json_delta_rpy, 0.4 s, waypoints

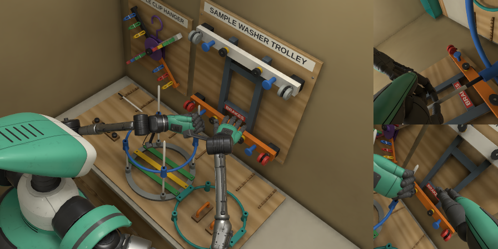R 546 -206 1162, 18 8 -98, 90 38 20, 29, tips 55 104 75, 27 143 97, 4 153 102, -17 145 98, -40 122 85. L 601 -61 1144, 99 7 -13, -7 100 -2, 0, tips 18 -36 107, 20 -53 108, 7 -45 63, -10 -43 56, -22 -42 51. Base. Camera -187 -659 2204, 51 43 -75, 69 -73 6

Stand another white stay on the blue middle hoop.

{"right": {"position": {"x": -0.3, "y": 0.0, "z": 0.1}, "thumb": {"thumb_x": 0.1, "thumb_y": -0.1, "thumb_z": 0.0}, "index": {"index_x": -0.1, "index_y": 0.0, "index_z": 0.0}, "middle": {"middle_x": -0.6, "middle_y": -0.4, "middle_z": 0.6}, "ring": {"ring_x": 0.1, "ring_y": 0.1, "ring_z": -0.1}, "little": {"little_x": 0.0, "little_y": 0.8, "little_z": -0.7}}, "left": {"position": {"x": -0.1, "y": -0.2, "z": -6.7}, "rotation": {"roll": 0.4, "pitch": -0.2, "yaw": -0.1}, "thumb": {"thumb_x": 1.7, "thumb_y": -8.5, "thumb_z": -4.5}, "index": {"index_x": 0.5, "index_y": 7.5, "index_z": -4.5}, "middle": {"middle_x": 0.0, "middle_y": -0.7, "middle_z": 0.5}, "ring": {"ring_x": -0.1, "ring_y": -0.1, "ring_z": -0.1}, "little": {"little_x": 0.4, "little_y": 0.0, "little_z": -0.1}}, "base": {"forward": 0.1, "left": 0.0, "turn_left": 0.0}}
